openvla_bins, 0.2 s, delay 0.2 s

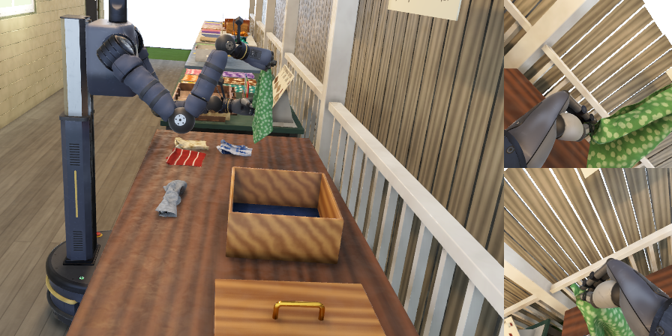R 66 -409 2000, 31 12 94, 92 20 -33, 0, tips 14 39 126, 23 50 126, 5 50 126, -10 43 56, -22 42 51. L 37 -251 2147, 60 29 -74, -80 20 -57, 0, tips 13 -41 125, 24 -46 124, 4 -49 126, -10 -43 56, -22 -42 51. Base. Camera 686, 8 -94 -33

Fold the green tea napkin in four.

130 132 127 128 127 128 0 128 128 128 128 128 128 128 128 128 128 128 128 128 128 128 130 120 133 148 132 134 0 128 128 128 128 128 128 128 128 128 128 128 128 128 128 128 128 128 128
